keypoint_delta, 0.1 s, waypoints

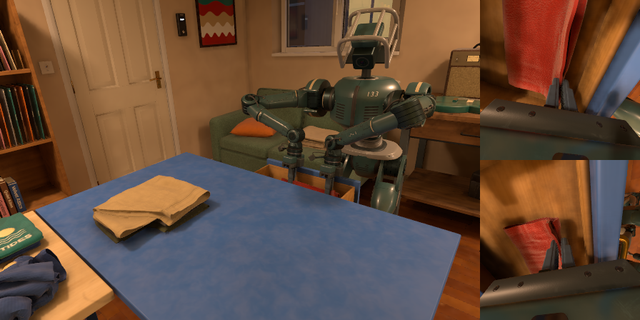R 196 614 1233, -12 99 -12, 65 17 74, 7. L 331 615 1119, -11 99 -13, 65 17 74, 6. Base. Camera 1311, -2 37 93, 100 6 0

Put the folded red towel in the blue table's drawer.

R500505499509503510503500504 L499504499503500504509504511 B499500500
